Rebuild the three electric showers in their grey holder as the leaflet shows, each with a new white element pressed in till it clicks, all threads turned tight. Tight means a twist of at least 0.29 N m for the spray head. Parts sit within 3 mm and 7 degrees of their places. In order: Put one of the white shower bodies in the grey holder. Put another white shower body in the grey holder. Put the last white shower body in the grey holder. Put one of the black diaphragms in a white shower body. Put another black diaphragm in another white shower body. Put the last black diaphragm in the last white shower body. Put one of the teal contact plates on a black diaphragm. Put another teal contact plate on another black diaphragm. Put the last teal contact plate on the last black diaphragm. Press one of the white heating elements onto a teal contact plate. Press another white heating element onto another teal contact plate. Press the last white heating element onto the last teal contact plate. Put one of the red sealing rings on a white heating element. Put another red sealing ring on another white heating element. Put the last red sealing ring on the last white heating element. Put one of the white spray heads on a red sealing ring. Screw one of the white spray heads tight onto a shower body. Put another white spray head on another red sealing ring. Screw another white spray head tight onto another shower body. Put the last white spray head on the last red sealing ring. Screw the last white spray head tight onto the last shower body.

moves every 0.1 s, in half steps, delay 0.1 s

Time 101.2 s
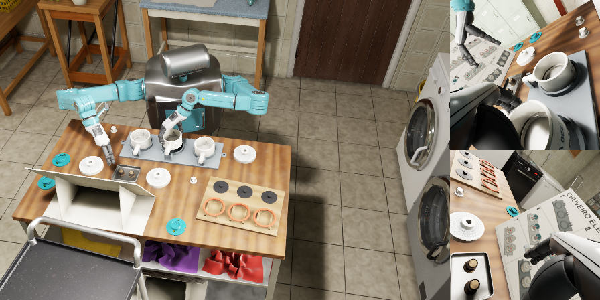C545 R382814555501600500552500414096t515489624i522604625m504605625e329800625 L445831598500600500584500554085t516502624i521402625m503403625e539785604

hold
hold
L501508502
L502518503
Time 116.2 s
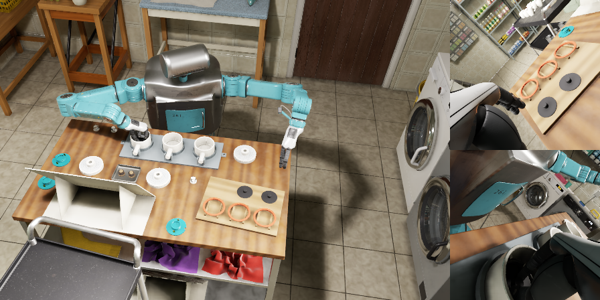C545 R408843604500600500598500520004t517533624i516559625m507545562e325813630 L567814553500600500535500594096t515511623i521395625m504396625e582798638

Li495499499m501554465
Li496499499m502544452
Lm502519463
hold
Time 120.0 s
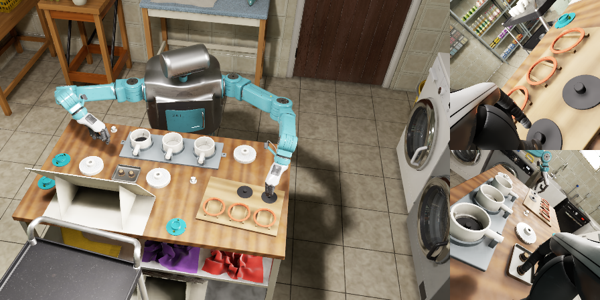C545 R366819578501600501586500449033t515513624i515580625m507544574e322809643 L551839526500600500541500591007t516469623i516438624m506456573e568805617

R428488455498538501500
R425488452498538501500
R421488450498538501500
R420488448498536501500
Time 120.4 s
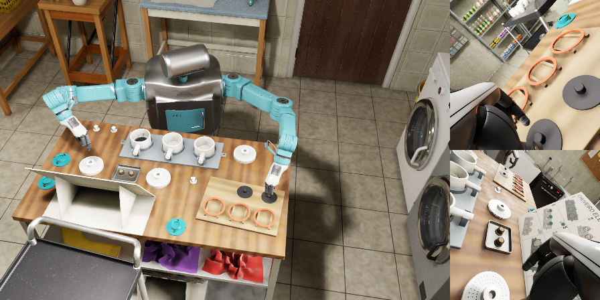C545 R352817569501600500571500429033t515513624i515580625m507544574e322809642 L551839526500600500541500591017t515475624i515431625m506456575e568805617

R421488450499532503500
R434488458499526503500e507492471
R451492468498518501500e505488479
R472494481498510501500
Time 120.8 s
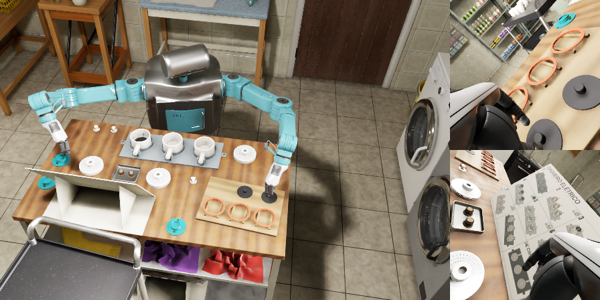C545 R337814560501600501554500416033t515513624i515580625m507544574e323808636 L551839526500600500541500591017t515476624i515431625m506456575e568805617

R487498492
hold
hold
L500502500
L500514500
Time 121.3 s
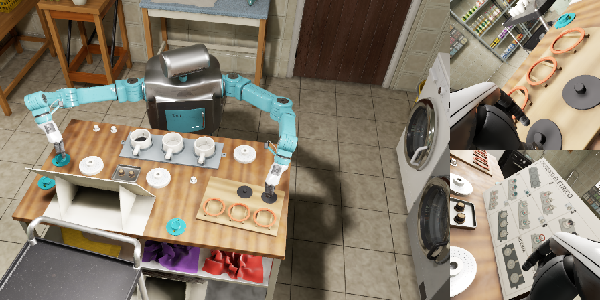C545 R335814558500600500552500414033t515513624i515580625m507544574e324807635 L551839526500600500541500591017t515476624i515431625m506456575e568805617

L501524502
L501526502
L500520500
L500512500
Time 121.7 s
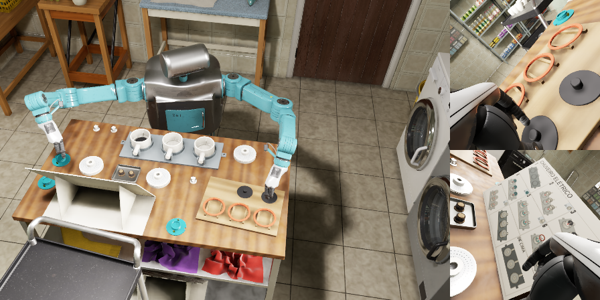C545 R335814558500600500552500414033t515513624i515580625m507544574e324807635 L552843526500600500541500591017t515476624i515431625m506456575e569807617

hold
hold
Lt500498501i500501501
Lt500493501i500506501
Lt500489500i501511500
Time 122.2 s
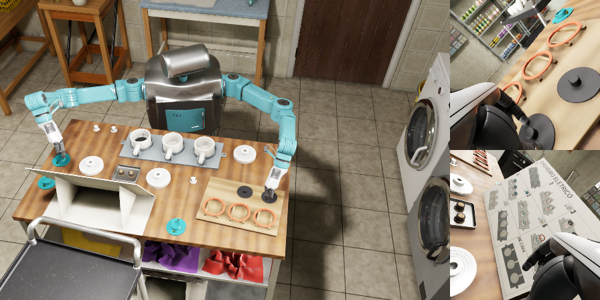C545 R335814558500600500552500414033t515513624i515580625m507544574e324807635 L552844526500600500541500591016t515475624i515431625m506456575e569807618

Lt500497499i500503499
Lt500493498i500507498m500500498
Lt500497500i500504500m500500499
Lt500497500i500504500
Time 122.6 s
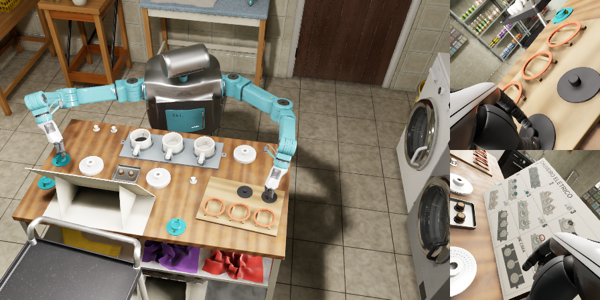C545 R335814558500600500552500414033t515513624i515580625m507544574e324807635 L552844526500600500541500591005t515467624i516439625m506456574e569807618

Lt500494498i501507498m500500498
L500498500t501490496i502510496m500500497
L498486501
L495472503500502500500t501489497i502510497m500500497
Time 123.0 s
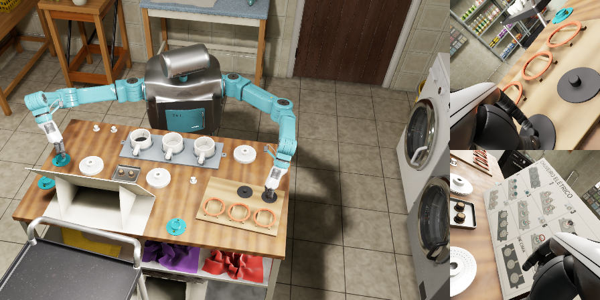C545 R335814558500600500552500414033t515513624i515580625m507544574e324807635 L552844526500600500541500591003t515467624i516441625m506456571e569807617

L481460518500504500500i501510497m500500497e506478505
L465456534500506500500m500500497e518476522
L449462550500510500500m500500497e524482527
L436470562501512502500e527486535
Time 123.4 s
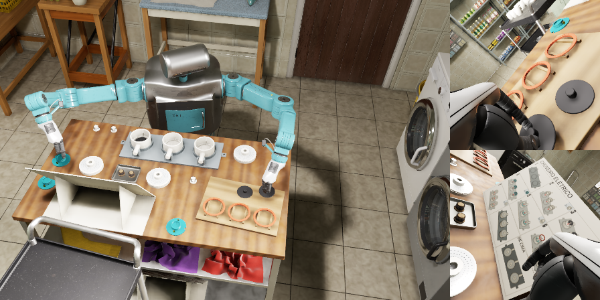C545 R335814558500600500552500414033t515513624i515580625m507544574e324807635 L548837530500600500543500590003t515466624i516440625m507456569e571804620

L429478569501514502500m500500497e526492533
L426482573500516500500
L424486572502516499500
L424488572503516501500m500499497
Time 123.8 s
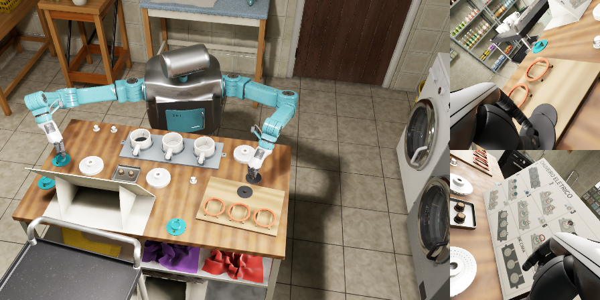C545 R335814558500600500552500414033t515513624i515580625m507544574e324807635 L531831546501600499553500585003t515466624i516440625m507456565e577802628

L424490572501518502500
L425490571501518502500
L424490572501518502500e502488506
L424490572501518502500e499486503
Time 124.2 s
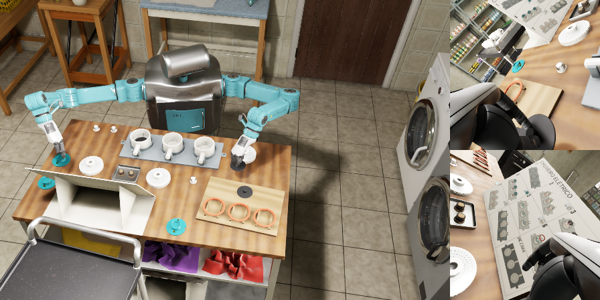C545 R335814558500600500552500414033t515513624i515580625m507544574e324807635 L515829561500600500563500577003t515466624i516440625m507455563e578800630

L424490572501516502500e496486498
L424492572501516502500
L424492572501516502500
L425494571503514501500
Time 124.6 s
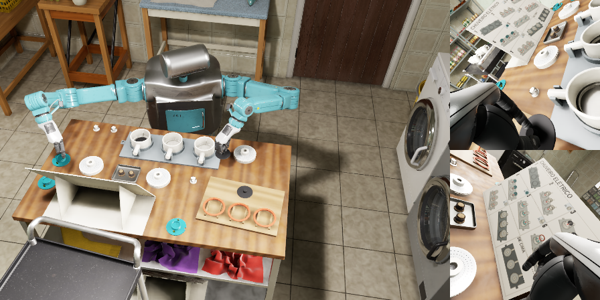C545 R335814558500600500552500414033t515513624i515580625m507544574e324807635 L501827575500600499571500570003t515466624i516440625m507455563e577798629

L431496565502512499500
L439498559500510500500
L455504544501508502500e486484487
L471510528
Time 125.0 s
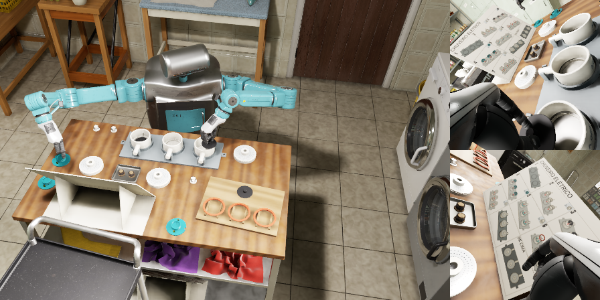C545 R335814558500600500552500414033t515513624i515580625m507544574e324807635 L485826590500600500578500563003t515466624i516440625m507455563e572793624

L486508515
L495504506
hold
hold
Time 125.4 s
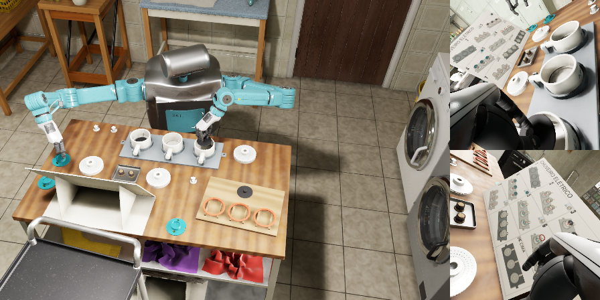C545 R335814558500600500552500414033t515513624i515580625m507544574e324807635 L482828593500600500578500562003t515466624i516440625m507455563e571793623

L499514496
L500528493
L500536493
L501538497
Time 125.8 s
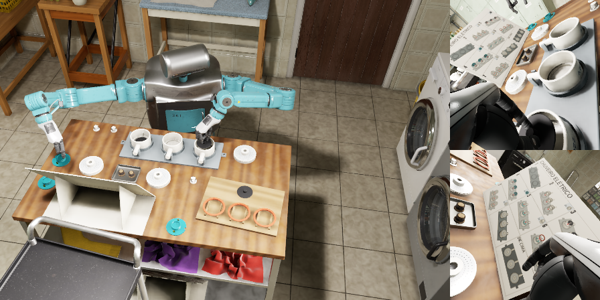C545 R335814558500600500552500414033t515513624i515580625m507544574e324807635 L482832592500600501578500562003t515466624i516440625m507455563e571794623

L501538502
L501538504
L502536503
L501530502
